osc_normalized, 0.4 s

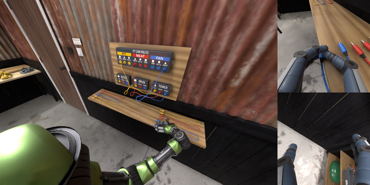R 383 -245 737, 85 -24 -47, 23 -63 74, 126, tips 0 -75 146, 12 74 147, -12 74 147. L 592 125 875, 19 87 -46, 96 -27 -10, 0, tips 0 5 142, 12 1 142, -12 -14 148. Base. Head 27 34. Camera 110 40 1515, 73 38 -57, 46 -89 0

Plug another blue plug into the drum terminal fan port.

[0.000, 0.000, 0.000, 0.000, 0.000, 0.000, -1.00, 0.000, 0.000, 0.000, 0.000, 0.000, 0.000, 0.000, 0.000, 0.000, -0.009, 0.002, 0.082, 0.001, 0.002, -0.014, 1.00, 0.000, 0.000, 0.000, 0.000, 0.000, 0.000, 0.000, 0.000, 0.000, 0.000, 0.000, 0.000, 0.000, 0.000]
